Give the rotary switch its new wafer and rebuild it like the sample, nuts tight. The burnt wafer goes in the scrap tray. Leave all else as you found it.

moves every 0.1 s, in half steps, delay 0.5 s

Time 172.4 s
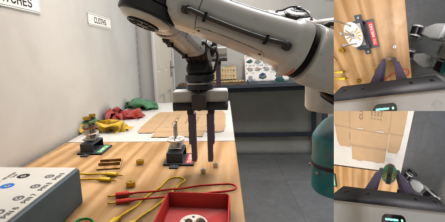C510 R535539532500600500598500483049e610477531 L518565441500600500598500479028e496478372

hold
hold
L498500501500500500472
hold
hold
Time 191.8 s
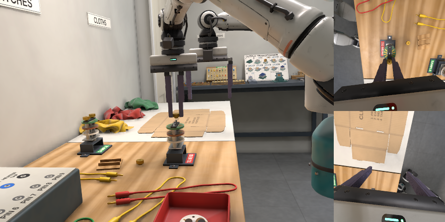C510 R535539532500600500598500483128e610478532 L503543476500600500400500500018e517463403

hold
hold
L498504501500548500500
L498504501500594500500e485514497
L500504500500610500500
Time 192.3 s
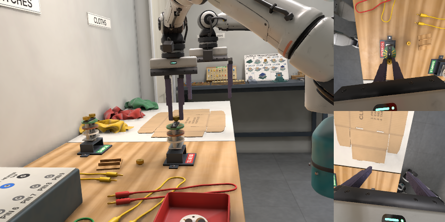C510 R535539532500600500598500483128e610477532 L503545476500600500400500500018e517464403

L500504500500614500500
L500504500500614500500
L500504500500612500500
L500504500500612500500
L500504500500614500500
L500504500500614500500
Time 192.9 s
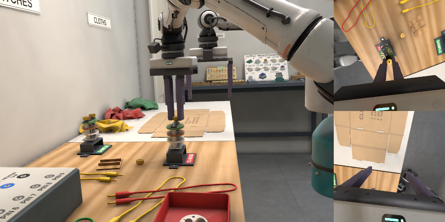C510 R535539532500600500598500483128e610477532 L503545476500600500422500562018e513467402

L500504500500614500500e490516500
L500504500500614500500
L502504499500612500500
L500504497500612500500
L500504497500614500500
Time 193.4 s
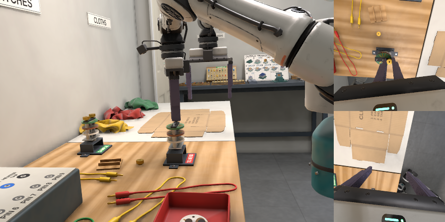C510 R535539532500600500598500483128e610477532 L503545476500600500507500600018e509472402

L499504498500614500500
L499504498500614500500
L499504498500612500500e494512499
L499504498500612500500
L499504498500614500500
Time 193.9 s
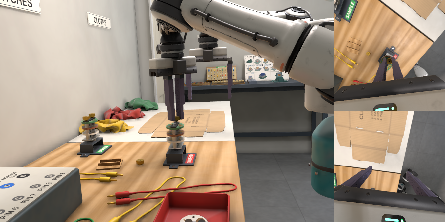C510 R535539532500600500598500483128e610478532 L503545477500600500591500542018e506477401

L499504498500614500500
L499504498500612500500
L499504498500612500500
L497504500500614500500
L497504500500614500500e496508498
